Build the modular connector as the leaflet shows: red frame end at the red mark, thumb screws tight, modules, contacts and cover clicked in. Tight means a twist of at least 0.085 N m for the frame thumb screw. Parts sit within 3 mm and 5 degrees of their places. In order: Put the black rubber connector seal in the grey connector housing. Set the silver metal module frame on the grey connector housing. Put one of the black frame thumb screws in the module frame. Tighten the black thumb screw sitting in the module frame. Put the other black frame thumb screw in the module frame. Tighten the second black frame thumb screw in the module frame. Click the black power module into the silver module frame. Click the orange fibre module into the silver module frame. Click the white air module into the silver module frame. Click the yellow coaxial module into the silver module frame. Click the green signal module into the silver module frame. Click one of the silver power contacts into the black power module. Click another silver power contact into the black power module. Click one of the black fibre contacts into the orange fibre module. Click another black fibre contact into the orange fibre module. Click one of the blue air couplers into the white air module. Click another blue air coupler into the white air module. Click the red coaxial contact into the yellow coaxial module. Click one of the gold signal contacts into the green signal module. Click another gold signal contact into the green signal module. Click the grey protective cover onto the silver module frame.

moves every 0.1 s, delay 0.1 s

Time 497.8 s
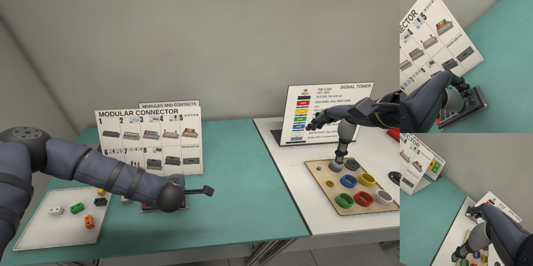C543 R582583328500600500489500599096t515488623i521606624m504606625r487607622l472604602e627515238 L482653326500600499493499400000t520460623i523445623m504445623r490460561l479461555e409563302 E494543

L497499503501551499500t496474486i497511495m502510495r500500497l500499498e467487483
L498499503501551499500t494478490i498511496m502508496l500500498e489470494
L499499503500548499500t491483492i499508497m501506497r500499498l500500498
L500499502500535500500t489486494i498508497m500505498l500499498
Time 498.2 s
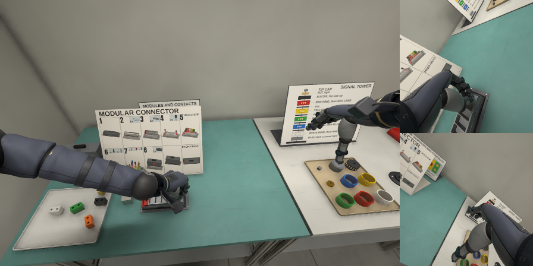C543 R582582328500600500489500599096t515488623i521606624m504606625r487607622l472604602e628515238 L482653326500600500427500432001t523459623i524443624m506445623r490460558l479460553e404551300 E494543

L500499502500520500500t488488495i498506498m500503499
L500499502500512500500t488489495r499499499l500499499
L500499502500510499500i498505498
L500499503500510500500t491489495i498504498m501504498r499499499
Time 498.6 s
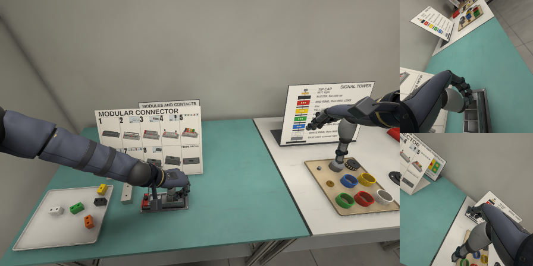C543 R582582328500600500489500599096t515488623i521606624m504606625r487607622l472604602e627515238 L481653326500600500410500457003t518461623i524444624m505443624r490459557l478459551e409545302 E494543

L500499504500511500500t494486494i498504498m501508496r500498499
L500499505500510500500t496482493i499506498m500510495
L500499504500510500500t497479491i499507497m500512494e506496502
L499499504501510500500e502500501
